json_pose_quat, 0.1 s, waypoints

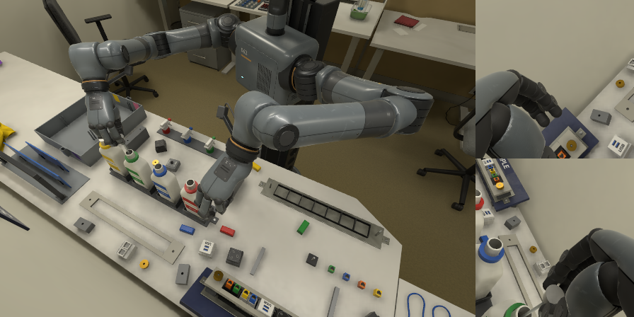R 655 -10 279, 0 4 -100, 50 86 3, 13, tips 16 30 123, 25 60 125, 6 60 124, -13 41 60. L 548 357 314, -1 0 -100, -98 -19 1, 54, tips 17 -11 124, 27 -82 125, 6 -82 125, -13 -40 67. Base. Camera 668 582 794, -37 -48 -79, -79 62 0
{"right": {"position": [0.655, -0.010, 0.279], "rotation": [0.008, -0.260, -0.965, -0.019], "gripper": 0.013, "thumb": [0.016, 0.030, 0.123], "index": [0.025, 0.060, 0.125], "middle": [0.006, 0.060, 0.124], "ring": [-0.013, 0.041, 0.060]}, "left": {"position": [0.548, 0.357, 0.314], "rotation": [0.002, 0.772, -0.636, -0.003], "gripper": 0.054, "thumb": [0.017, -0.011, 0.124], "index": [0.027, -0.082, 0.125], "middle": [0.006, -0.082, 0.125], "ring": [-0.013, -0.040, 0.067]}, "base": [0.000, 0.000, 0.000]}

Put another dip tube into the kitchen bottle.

{"right": {"position": [0.655, -0.009, 0.249], "rotation": [0.005, -0.260, -0.965, -0.021], "gripper": 0.000, "thumb": [0.017, 0.035, 0.123], "index": [0.025, 0.057, 0.124], "middle": [0.006, 0.058, 0.123], "ring": [-0.013, 0.042, 0.061]}, "left": {"position": [0.549, 0.357, 0.314], "rotation": [0.002, 0.771, -0.637, -0.001], "gripper": 0.055, "thumb": [0.017, -0.012, 0.124]}}
